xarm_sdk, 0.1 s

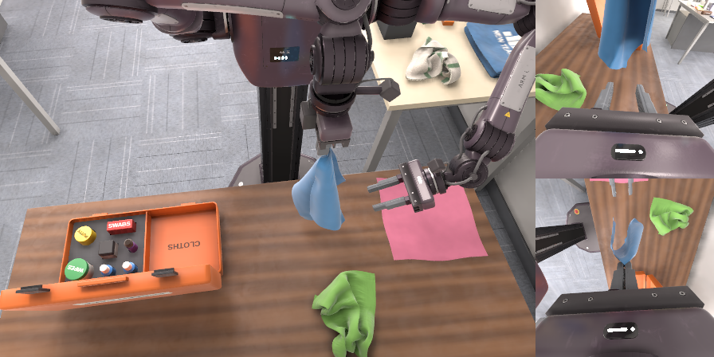R 394 3 388, 0 1 -100, 100 0 0, 2. L 399 159 154, 0 -91 -42, -100 0 0, 40. Base. Camera 770 -135 939, -50 5 -86, 12 99 -2
right.set_servo_cartesian([394.0, 2.7, 387.5, -179.9, -0.3, 89.9])
right.set_gripper_position(12)
left.set_servo_cartesian([399.3, 158.6, 154.2, -179.9, -65.1, -90.3])
left.set_gripper_position(312)
base.move(0.0, 0.0, 0.0)

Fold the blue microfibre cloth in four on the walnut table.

right.set_servo_cartesian([394.0, 2.7, 387.6, -179.9, -0.3, 89.8])
right.set_gripper_position(4)
